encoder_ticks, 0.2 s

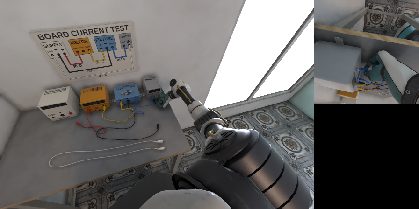R joints 21 38 60 80 -66 116, 544 -431 36, 79 61 -10, -14 3 -99, 0, tips 10 42 123, 16 58 126, 7 45 64, -10 42 56, -22 41 51. Torso joints 435. Base. Head -40 49. Camera 49 -55 685, 51 -42 -75, -64 -77 0
2291,2483,2729,2957,1291,3373,0,10,42,123,16,58,126,7,45,64,-10,42,56,-22,41,51,435,0,0,2048,1592,2601

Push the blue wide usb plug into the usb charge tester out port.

2331,2476,2696,2934,1254,3397,0,22,76,104,25,18,102,7,45,64,-10,42,56,-21,41,51,435,0,0,2048,1593,2601
